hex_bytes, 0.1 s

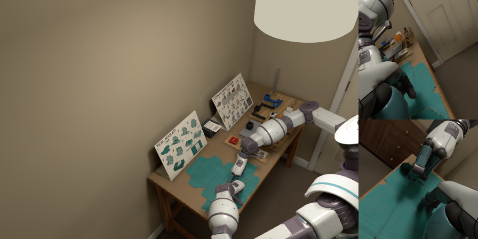R 256 1483 1050, -9 99 5, -65 -2 -76, 119, tips 22 -13 151, 30 130 153, 6 132 154. L 239 1461 909, 6 99 9, -59 10 -80, 27, tips 25 -26 133, 25 -91 135, 9 -54 93. Base. Camera 1493, -5 66 75, 100 8 0

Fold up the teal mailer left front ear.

8008008008008008000008008008008008008008008008008067D5851800800800C68800800800800800800800800800800800800
